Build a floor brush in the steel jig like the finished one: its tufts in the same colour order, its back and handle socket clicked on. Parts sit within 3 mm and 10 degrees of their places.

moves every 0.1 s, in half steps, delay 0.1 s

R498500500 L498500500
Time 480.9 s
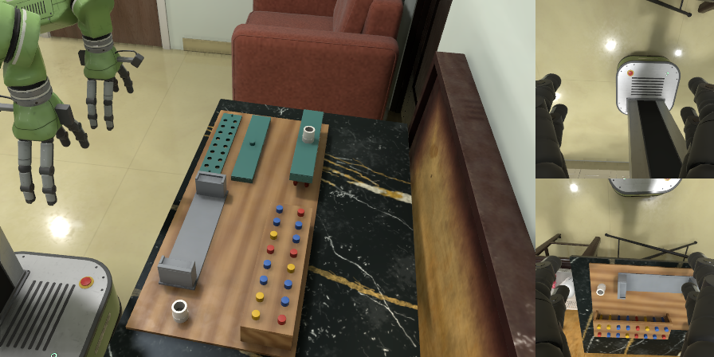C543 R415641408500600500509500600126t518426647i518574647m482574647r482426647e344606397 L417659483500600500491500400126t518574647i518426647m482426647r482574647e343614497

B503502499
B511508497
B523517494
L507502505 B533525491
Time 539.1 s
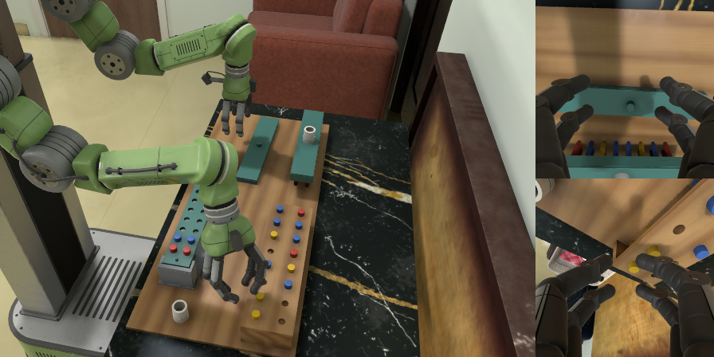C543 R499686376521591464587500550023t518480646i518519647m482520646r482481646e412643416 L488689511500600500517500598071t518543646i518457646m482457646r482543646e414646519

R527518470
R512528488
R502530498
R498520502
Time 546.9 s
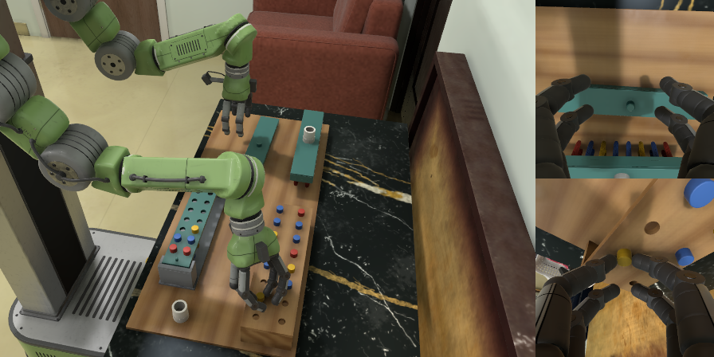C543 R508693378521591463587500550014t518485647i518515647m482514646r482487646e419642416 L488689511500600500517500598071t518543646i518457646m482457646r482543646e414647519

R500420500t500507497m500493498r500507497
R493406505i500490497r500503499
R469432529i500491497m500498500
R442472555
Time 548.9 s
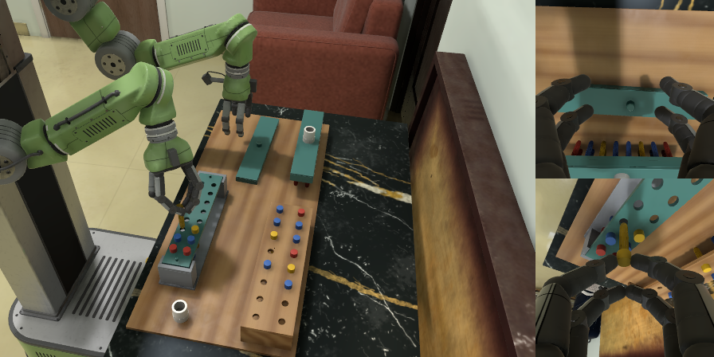C543 R465677420521591463587500550011t518486646i518513646m482507644r482494644e381645421 L489689511500600500517500598071t518543646i518457646m482457646r482543646e415647519

R498528500
R500536500
R498542502
R496544501
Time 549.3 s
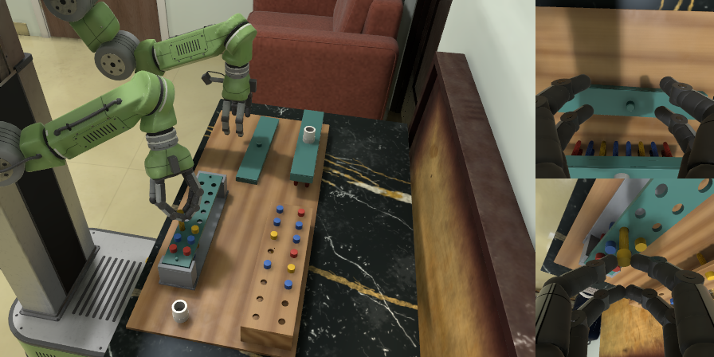C543 R464683420521591463587500550011t518486646i518513646m482507644r482494644e380646421 L488689511500600500517500598071t518543646i518457646m482457646r482543646e415647519

R498536500
R498526500
R496514499
R498504500
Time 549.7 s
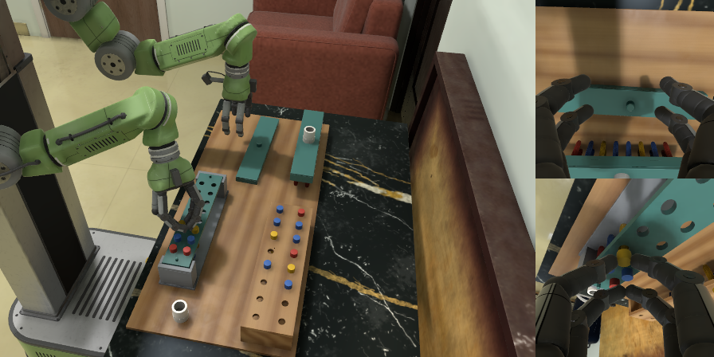C543 R464691420521591463587500550011t518486646i518513646m482507644r482494644e379647421 L488689511500600500517500598071t518543646i518457646m482457646r482543646e415647519

hold
hold
R498500500t500505498i500493497
R498504500t500502500i500497500m500499500r500501500
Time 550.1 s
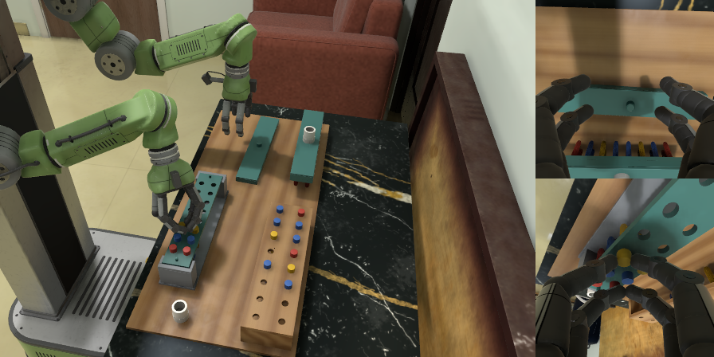C543 R464692420521591463587500550011t518486646i518513646m482507644r482494644e378648421 L488689511500600500517500598071t518543646i518457646m482457646r482543646e415647519

Rt500499500i500501500m500501500r500499500
Rt500499500i500501500m500502500r500498500
R498496500t500498500i500502500m500502500r500498500
R498492500t500497500i500502500m500503500r500497500
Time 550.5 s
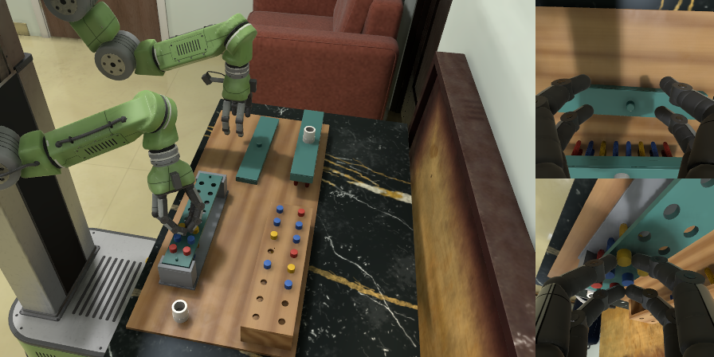C543 R464692420521591463587500550014t518485646i518515647m482508644r482493644e378648420 L488689511500600500517500598071t518543646i518457646m482457646r482543646e415647519

R502474498t500496500i500504500m500504500r500496500
R509458495t500498500m500507501r500493501
R532466481t500499500m500507502r500492502
R559484465t500499500m500506502r500493502
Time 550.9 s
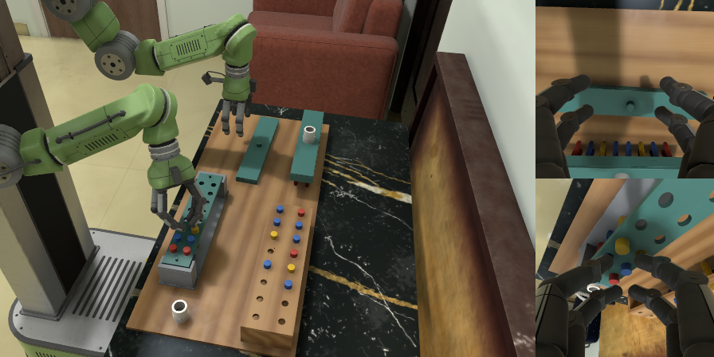C543 R465687419521591463587500550021t518481646i518518647m482512644r482489644e380647421 L488689511500600500517500598071t518543646i518457646m482457646r482543646e415647519

R577496454i500501500m500504502r500495502
R584500449m500503501
R586500448
R586500448r500499500
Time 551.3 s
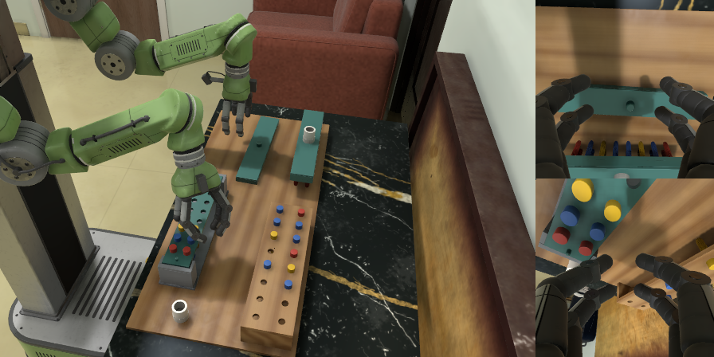C543 R481686410521591464587500550023t518480646i518519647m482518647r482482646e394647424 L489689511500600500517500598071t518543646i518457646m482457646r482543646e415647519

R586500448
R586500448
R586500448
R586500450
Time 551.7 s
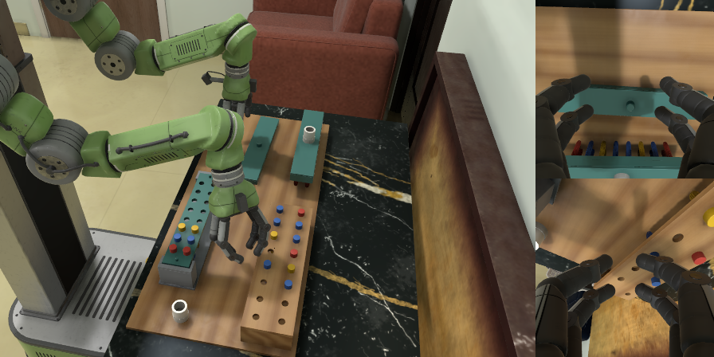C543 R500686398520591463587500550023t518480646i518520647m482519647r482481646e412644422 L488689511500600500517500598071t518543646i518457646m482457646r482543646e415647519

R581500453
R572502457
R550510470
R527520484
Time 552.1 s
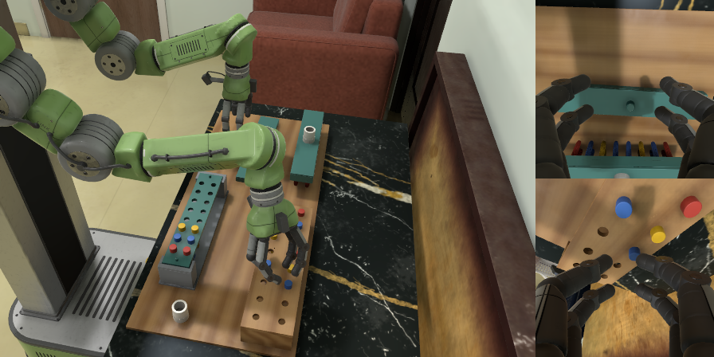C543 R518687388520591463587501550023t518480646i518520647m482519647r482481646e429637418 L489689511500600500517500598071t518543646i518457646m482457646r482543646e414647519

R511528494
R502530500
R498520502
hold
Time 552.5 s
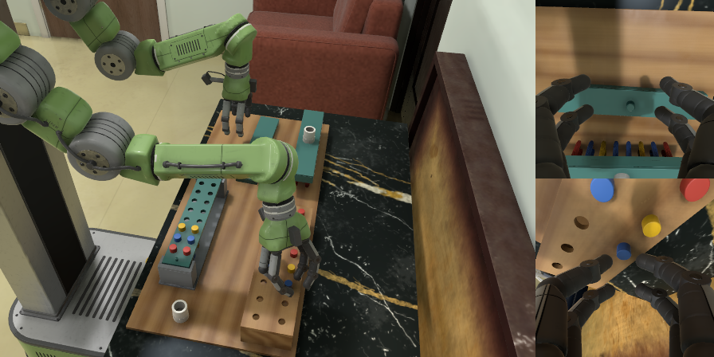C543 R522692385521591463587500550023t518480646i518520647m482519647r482481646e432636417 L488689511500600500517500598071t518543646i518457646m482457646r482543646e414647519

hold
hold
R500498500t500505500i500495500m500495500r500504500
R500500498
Ri500495500m500495500r500504500
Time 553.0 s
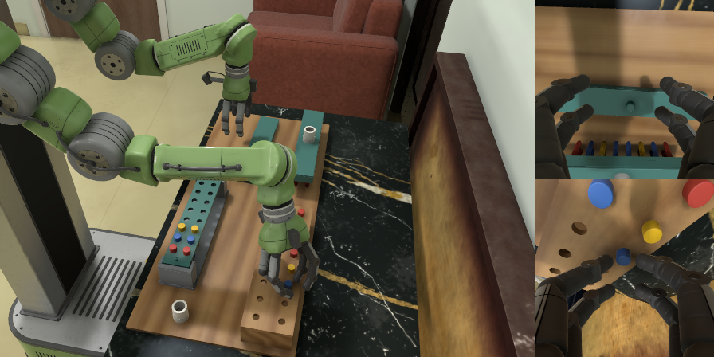C543 R522693386521591463587500550020t518483646i518518647m482518647r482482646e432636417 L488689511500600500517500598071t518543646i518457646m482457646r482543646e414647519

Rt500504500i500495500m500496500r500505500
Rt500503499i500495498m500496498r500504499
R498494502t500506498i500491496m500492497r500508497
R498472502t500506497i500490495m500491496r500508496
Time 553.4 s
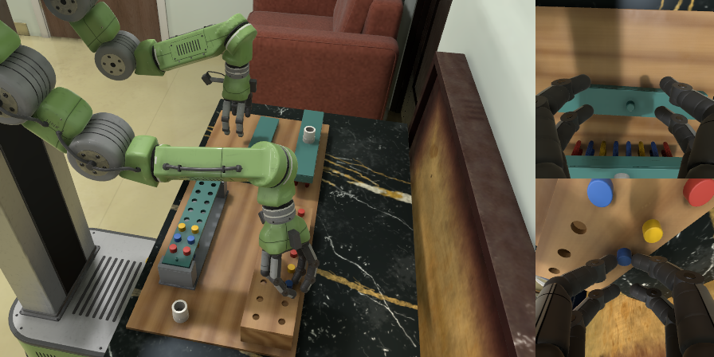C543 R522694385521591463587500550013t518486647i518514647m482512646r482487646e432636417 L488689511500600500517500598071t518543646i518457646m482457646r482543646e414647519

R498446500t500507497i500490496m500492497r500507497
R496420499r500504499
R491406505m500497499
R465432527
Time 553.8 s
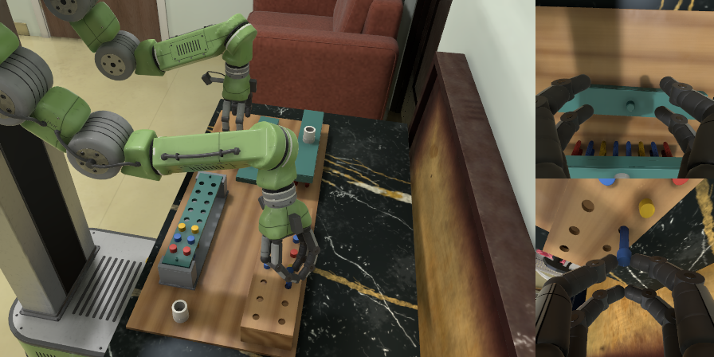C543 R522680385522590463587499550011t518486646i518513646m482506643r482493644e432635417 L488689511500600500517500598071t518543646i518457646m482457646r482543646e414647519

R436472552
R418494567
R413498571
R411500570e425516522 Le502502500
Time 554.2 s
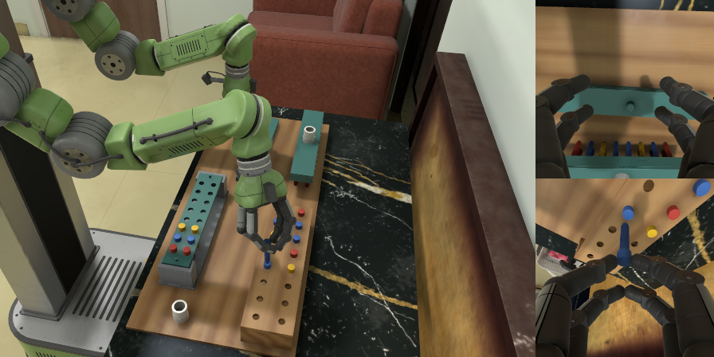C543 R508674397522590463586499550011t518486646i518513646m482506644r482493644e423638421 L488689511500600500517500598071t518543646i518457646m482457646r482543646e414647519

R413502571
R413504571
R411504570
R411502570
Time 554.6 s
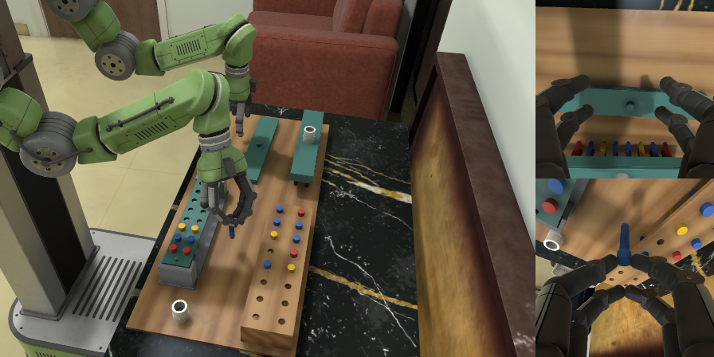C543 R490674412522590463587499550011t518486646i518513646m482506644r482493644e406642425 L488689511500600500517500598071t518543646i518457646m482457646r482543646e415647519

R418502567
R437512550
R458522531
R479518515
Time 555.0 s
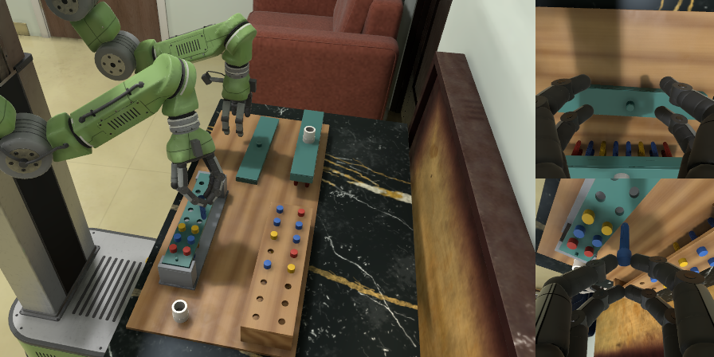C543 R474675425522590463587499550011t518486646i518513646m482506644r482493644e393644425 L488689511500600500517500598071t518543646i518457646m482457646r482543646e415647519

hold
hold
hold
R496506497
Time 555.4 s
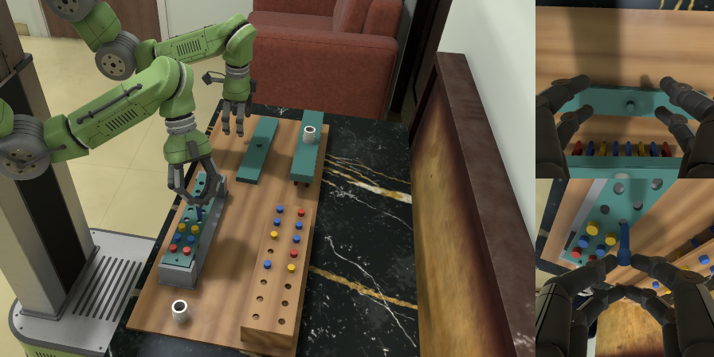C543 R473677426521591463587500550011t518486646i518513646m482506644r482493644e391644425 L489689511500600500517500598071t518543646i518457646m482457646r482543646e415647519

R494516497
R496526497
R500534500
R500542500
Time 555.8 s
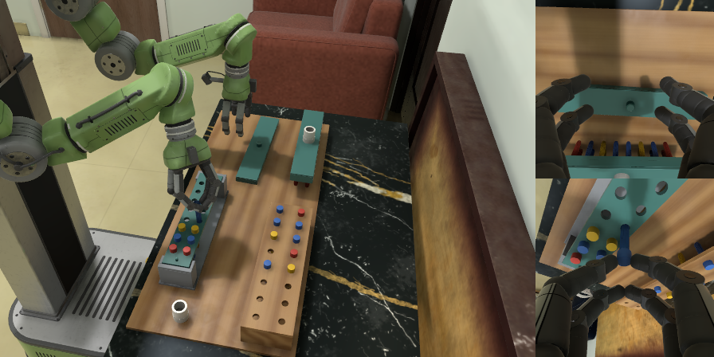C543 R473681426521591463587500550011t518486646i518513646m482506644r482493644e390645424 L488689511500600500517500598071t518543646i518457646m482457646r482543646e415647519

R500544500
R498538500
R498528502
R498514502
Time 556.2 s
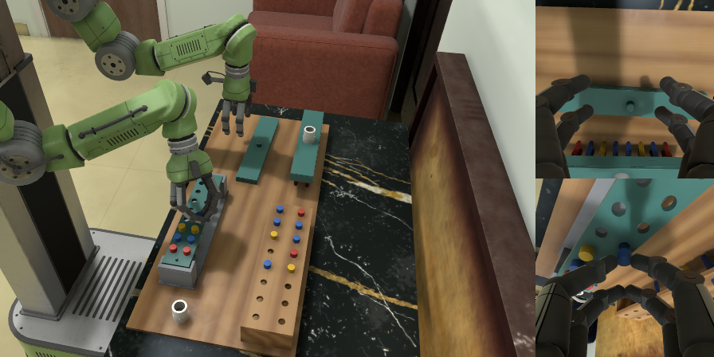C543 R473690426521591463587500550011t518486646i518513646m482506644r482493644e388647424 L489689511500600500517500598071t518543646i518457646m482457646r482543646e415647519

hold
hold
R498500500t500506498i500493498m500498499r500502499
R498502500t500502500i500498500m500499500r500501500
R498502500t500499500i500501500m500501500r500499500
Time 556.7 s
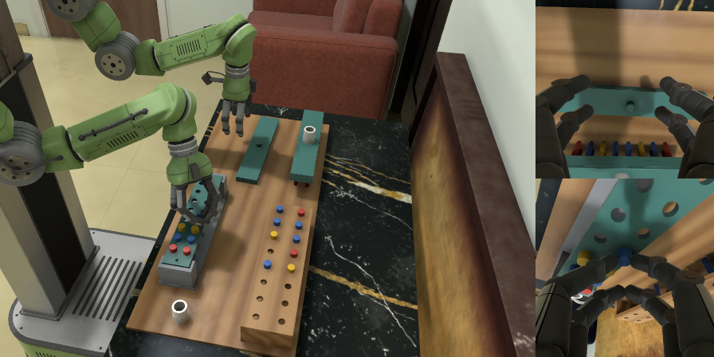C543 R473692426521591463587500550011t518486646i518513646m482506644r482493644e388647424 L488689511500600500517500598071t518543646i518457646m482457646r482543646e415647519

Rt500498500r500498500
Rt500498499i500502499m500502500r500498500
R498492498t500498500m500503500r500497500
R501472496t500497500i500504500m500504500r500496500
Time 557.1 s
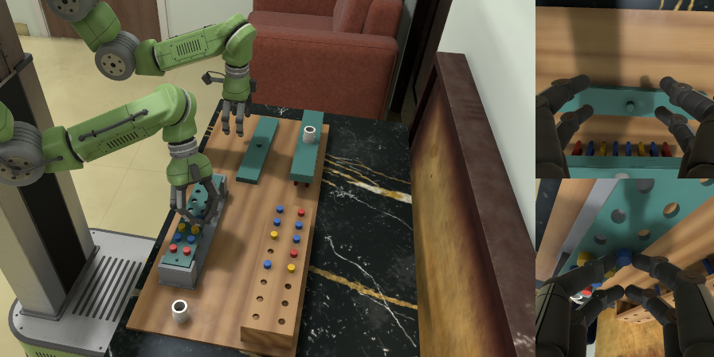C543 R473692426521591463587500550015t518484646i518515646m482507644r482491644e388647424 L488689511500600500517500598071t518543646i518457646m482457646r482543646e415647519

R510458491m500507501r500493501
R535468475m500508502r500493502
R558486457t500499500m500508502r500494502
R574496444r500496501
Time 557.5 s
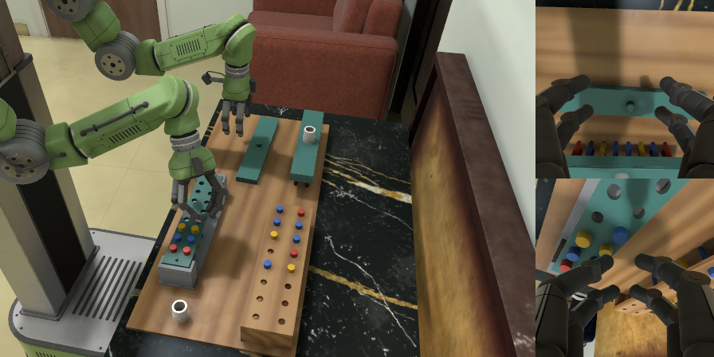C543 R477686423521591464587500550021t518481646i518518646m482514645r482485645e391646425 L488689511500600500517500598071t518543646i518457646m482457646r482543646e415647519

R581500439r500497501
R584502437m500502501
R581502439
R579502442t500499500i500501500
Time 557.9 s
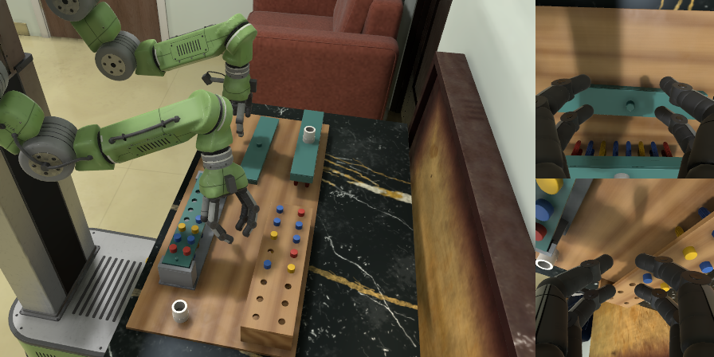C543 R494686410520591463587500550022t518481646i518519646m482519646r482481646e406645425 L489689511500600500517500598071t518543646i518457646m482457646r482543646e415647519

R572504447
R551510462
R530520477
R512528490
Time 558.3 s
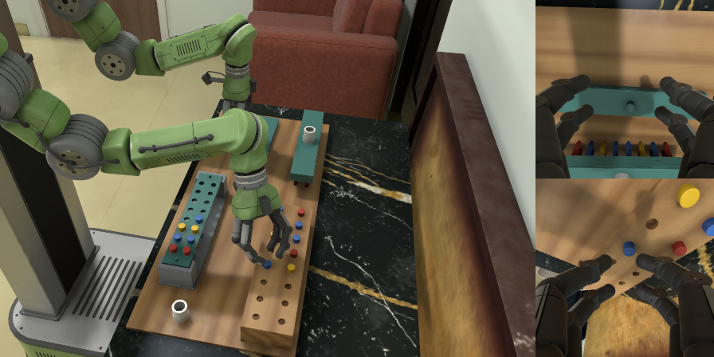C543 R510687399520591464587500550024t518480646i518520646m482520647r482481647e420641422 L489689511500600500517500598071t518543646i518457646m482457646r482543646e415647519

R502530498
R498520502
hold
hold
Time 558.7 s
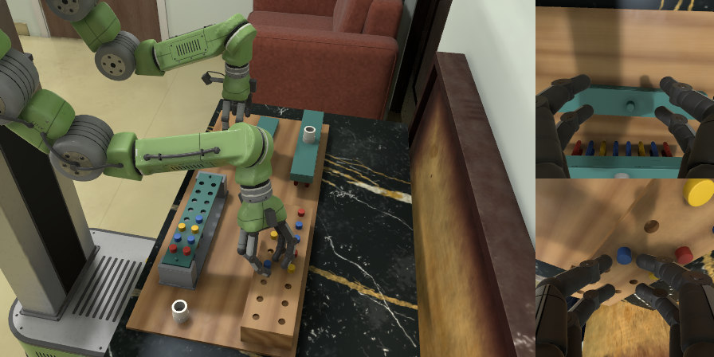C543 R511693397521591463587500550024t518480646i518520646m482520647r482481647e421641422 L488689511500600500517500598071t518543646i518457646m482457646r482543646e414647519

R498502500t500502500i500498500m500497500r500503500
Rt500504500i500496500m500495500r500505500
R498502500m500495500
R498500500t500504500i500496500m500495500r500505500
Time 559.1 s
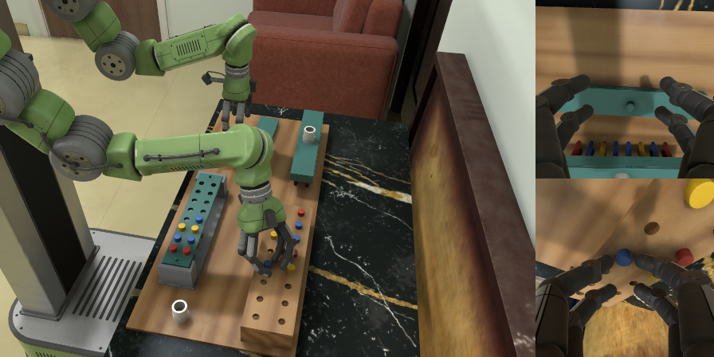C543 R511694397521591463587500550019t518483646i518518646m482517647r482484647e421641422 L488689511500600500517500598071t518543646i518457646m482457646r482543646e415647519

Rt500504500i500496500m500496500
R498494500t500501500i500499500m500498499r500501499
R498472500t500504499i500494498m500493498r500506498
R498446500t500506497i500490496m500490496r500510496
